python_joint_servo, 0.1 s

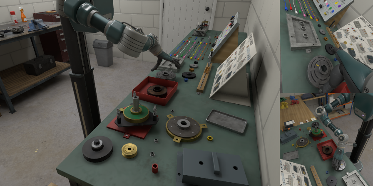R joints 69 8 -107 104 27 -62 74, 395 195 59, 0 1 -100, 75 66 0, 96, tips 15 -36 106, 21 129 107, 4 130 108, -13 130 105, -30 123 86. Torso joints 824. Base. Camera 713 -848 534, -37 78 -51, 91 42 -2
arm.servo_j([1.196, 0.138, -1.869, 1.815, 0.477, -1.083, 1.298])
arm.gripper.move(0.096)
arm.move_thumb(0.015, -0.036, 0.106)
arm.move_index(0.021, 0.129, 0.107)
arm.move_middle(0.004, 0.130, 0.108)
arm.move_ring(-0.013, 0.130, 0.105)
arm.move_little(-0.030, 0.123, 0.086)
torso.move(0.824)
base.move(0.000, 0.000, 0.000)

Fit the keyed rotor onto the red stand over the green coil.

arm.servo_j([1.145, 0.132, -1.888, 1.763, 0.425, -1.048, 1.299])
arm.move_thumb(0.015, -0.034, 0.108)
arm.move_index(0.021, 0.128, 0.108)
arm.move_ring(-0.013, 0.129, 0.106)
arm.move_little(-0.030, 0.123, 0.085)
